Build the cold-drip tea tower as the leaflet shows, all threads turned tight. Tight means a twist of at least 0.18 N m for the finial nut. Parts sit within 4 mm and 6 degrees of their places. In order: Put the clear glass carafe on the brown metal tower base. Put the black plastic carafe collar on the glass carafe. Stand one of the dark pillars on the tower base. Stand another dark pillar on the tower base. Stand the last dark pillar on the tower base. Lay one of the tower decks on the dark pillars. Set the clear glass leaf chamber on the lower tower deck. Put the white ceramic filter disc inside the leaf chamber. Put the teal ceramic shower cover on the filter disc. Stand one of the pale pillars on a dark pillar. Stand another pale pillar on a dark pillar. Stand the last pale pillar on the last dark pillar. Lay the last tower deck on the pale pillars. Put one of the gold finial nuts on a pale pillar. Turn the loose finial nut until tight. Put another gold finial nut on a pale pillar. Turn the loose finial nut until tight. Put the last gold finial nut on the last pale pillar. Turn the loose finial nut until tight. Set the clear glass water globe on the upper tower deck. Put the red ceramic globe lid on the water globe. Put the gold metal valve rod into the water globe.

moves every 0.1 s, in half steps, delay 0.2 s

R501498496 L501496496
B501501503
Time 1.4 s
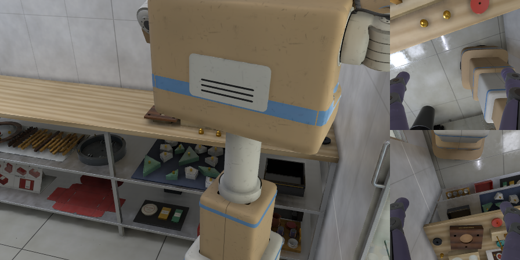C529 R568625510500600500414500551126t500426646i500574647e610531489 L515643584500600500586500449126t500575646i500426647e486606526

B505502511
L499498498 B510504523
B515507535
R501498502 B520510545
L498498501 B524512555
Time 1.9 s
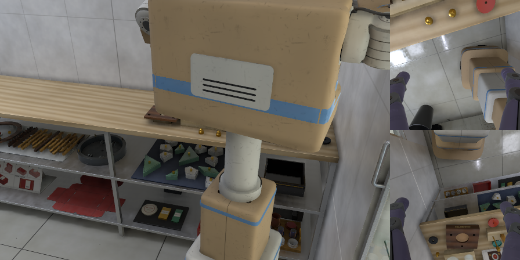C529 R565625516500600500411500546126t500426646i500574647e608531498 L507642586500600500589500454126t500575646i500426647e482606528

B527514563
B530516570
B533517576
B534518579
B535519582
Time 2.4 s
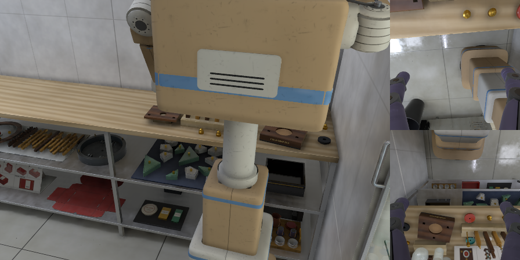C529 R549625540500600500403500524126t500426646i500574647e595531532 L476643595500600500597500476126t500575646i500426647e465606531

B535518582
B534518580
B532517577
B530516570
B528514565
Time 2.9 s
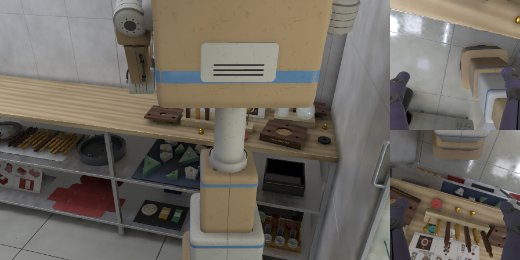C529 R522625562500600500400500495126t500426646i500574647e569531568 L437643595500600500600500505126t500575646i500426647e445606530

B524512555
B519510545
B516508536
B510505523
B505502512
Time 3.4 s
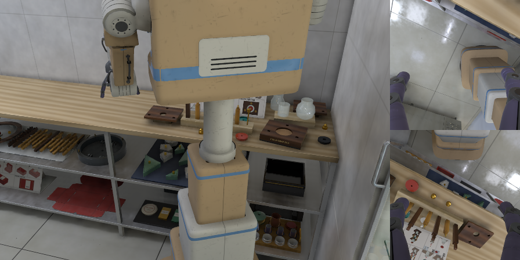C529 R501625572500600500403500476126t500426646i500574647e546531588 L412643588500600500597500524126t500575646i500426647e432606526

hold
hold
hold
hold
L500498500
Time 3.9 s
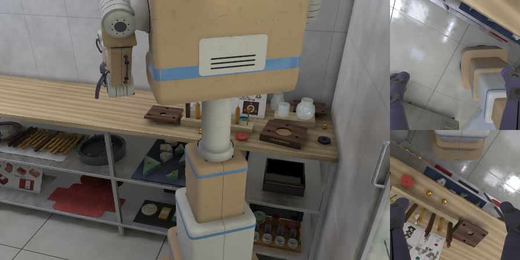C529 R499625573500600500403500474126t500426646i500574647e544531590 L410642587500600500597500526126t500575646i500426647e430606526

R503502499e504514505 L503502499
R504512497e505532507 L504512497e503512504
R504526497e505552507 L504524497e502526505
R503538499e504564506 L504536497e500538504
R503548499e504572506 L503548499e499544502
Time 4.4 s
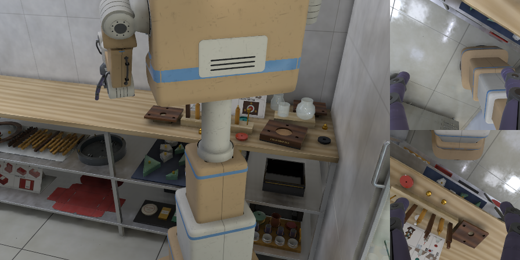C529 R499628573500600500403500474126t500426646i500574647e544537590 L409646587500600500597500526126t500575646i500426647e431609526

R504552497e503574504 L503554499e500544500
R502548496e503566504 L503548499e501542503
R504542497e501556503 L504540497e500542504
R503538499e502552501 L504536497e498540504
R504540497e502554501 L502538496e498540504
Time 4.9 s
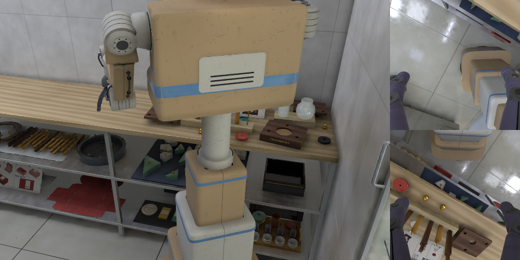C529 R499642573500600500403500474126t500426646i500574647e545554591 L409659587500600500597500526126t500575646i500426647e431621525

R504540497e502554501 L501538498e498540504
R503540499e502554501 L503540499e500542504
R503542499e502556501 L503540499e500542504
R503540499e502554501 L503540499e502540505
R502538496e502552501 L504538497e502540505
